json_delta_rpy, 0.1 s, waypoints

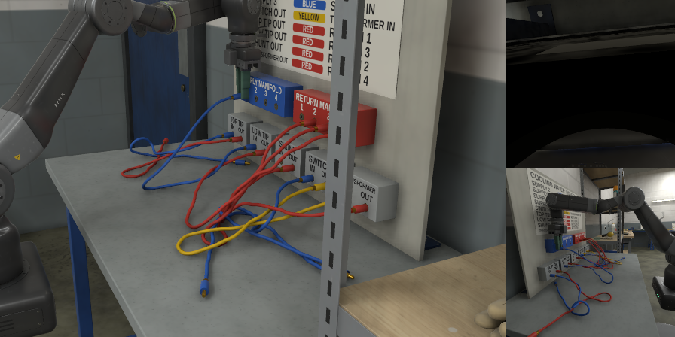R 716 200 211, 3 5 -100, -1 -100 -5, 13. Base. Camera 60 -1128 498, 44 84 -31, 89 -46 1

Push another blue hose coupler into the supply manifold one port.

{"arm": {"position": {"x": 2.1, "y": 3.9, "z": -0.7}, "rotation": {"roll": 0.0, "pitch": -0.1, "yaw": -0.2}, "grip": 0.00}, "base": {"forward": -0.1, "left": -0.2, "turn_left": -0.1}}
